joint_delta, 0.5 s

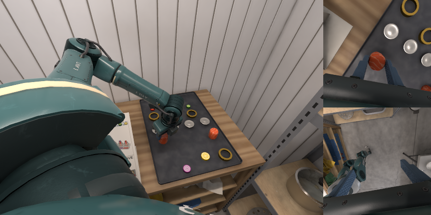R joints 77 140 -42 135 -54 108 -155, 113 -427 437, 0 0 -100, -34 -94 0, 110. L joints 86 69 -119 115 -118 73 141, 357 378 105, 2 26 -96, 100 -7 0, 41. Torso joints 499. Base. Head 50 42. Camera 83 64 634, 48 57 -67, 77 -64 0

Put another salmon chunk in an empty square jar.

L576624561474568567305497 B500500500 E499500
